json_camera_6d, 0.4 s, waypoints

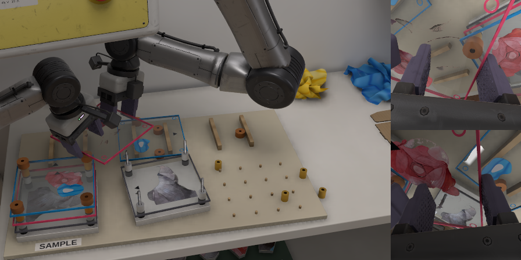R -174 -33 1210, -15 90 40, 55 -26 79, 57. L -236 20 1140, 15 64 75, -55 68 -47, 57. Base. Camera 1628, 0 -80 -60
{"right": {"position": [-0.174, -0.033, 1.210], "rotation": [-0.818, -0.343, 0.462, 0.555, -0.256, 0.792], "gripper": 0.057}, "left": {"position": [-0.236, 0.020, 1.140], "rotation": [0.819, 0.344, -0.460, -0.554, 0.685, -0.474], "gripper": 0.057}, "base": [0.000, 0.000, 0.000]}

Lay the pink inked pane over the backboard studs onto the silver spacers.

{"right": {"position": [-0.151, -0.022, 1.195], "rotation": [-0.960, -0.170, 0.225, 0.270, -0.328, 0.905], "gripper": 0.056}, "left": {"position": [-0.180, 0.037, 1.116], "rotation": [0.960, 0.163, -0.228, -0.268, 0.774, -0.574], "gripper": 0.056}, "base": [0.000, 0.000, 0.000]}
